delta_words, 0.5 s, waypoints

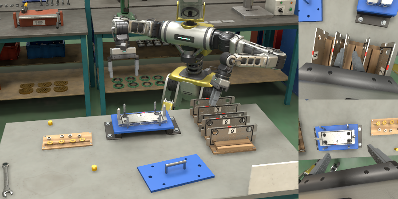R -112 737 1704, 4 96 -28, -94 -5 -33, 110. L 298 855 1652, -30 92 -25, -16 21 96, 24. Base. Camera 1002, 0 45 89, 100 -1 0

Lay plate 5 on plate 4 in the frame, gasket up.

R right 0 L right 56 down 8 near 13 tipaway 12 tipleft 2 B500500500
